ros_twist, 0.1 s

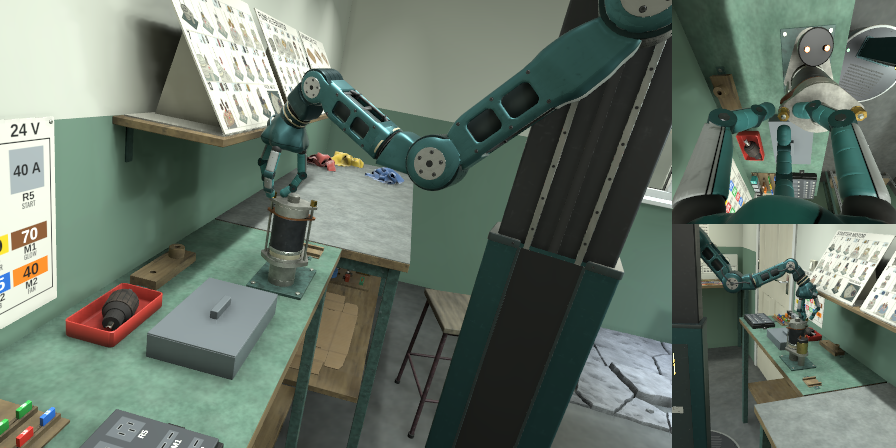R 46 -551 216, 2 -7 -100, 26 96 -6, 25, tips 0 -21 152, 18 10 152, -18 10 152. Base. Camera 821 -28 462, -86 -41 -31, -47 86 18

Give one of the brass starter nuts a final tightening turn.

twist: {linear: {x: -0.018, y: 0.046, z: 0.085}, angular: {x: 0.03, y: -0.02, z: -0.13}}
gripper: {position: 0.027}
thumb: {thumb_x: 0.000, thumb_y: 0.000, thumb_z: 0.000}
index: {index_x: 0.000, index_y: 0.000, index_z: 0.000}
middle: {middle_x: 0.000, middle_y: 0.000, middle_z: 0.000}
cmd_vel: {linear: {x: 0.000, y: 0.000}, angular: {z: 0.00}}
